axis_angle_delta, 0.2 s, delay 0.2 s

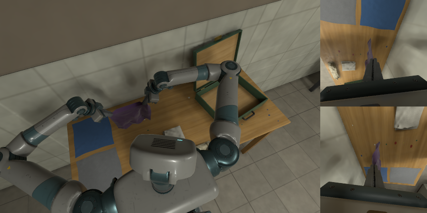R 566 -77 303, 24 37 -90, -95 30 -13, 3. L 569 144 304, 23 -37 -90, 95 28 13, 3. Base. Camera -27 19 1168, 51 -17 -84, -37 -93 -4

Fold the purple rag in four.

right position: -6.8 0.1 -0.6; rotation: -0.03 0.98 0.18 7.9; gripper: 0.3
left position: -6.8 0.3 -0.5; rotation: 0.03 0.98 -0.20 7.7; gripper: 0.3
base: 0.0 0.0 0.0
